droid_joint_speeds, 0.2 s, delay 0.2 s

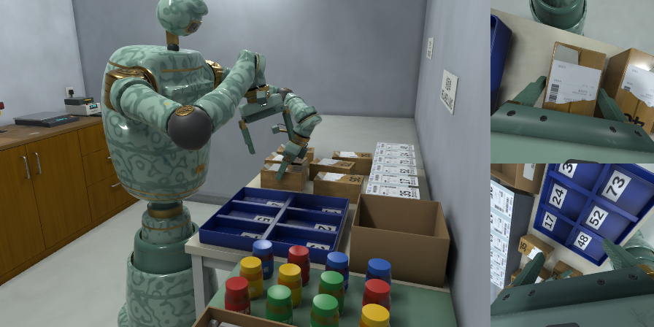R joints 85 32 -63 124 126 -137 5, 440 -107 222, 26 7 -96, -74 -63 -25, 110. L joints 77 34 -83 99 133 -119 -73, 401 144 52, -40 -1 -91, -4 100 0, 95. Torso joints 290. Base. Camera 745 -1069 475, -35 89 -30, 93 36 -2

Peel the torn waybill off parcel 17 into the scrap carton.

[0.00, 0.00, 0.00, 0.00, 0.00, 0.00, 0.00, 0.00, -0.01, -0.01, 0.00, -0.01, 0.00, 0.00, 0.00, 0.32, 0.000, 0.000, 0.000, 0.00]
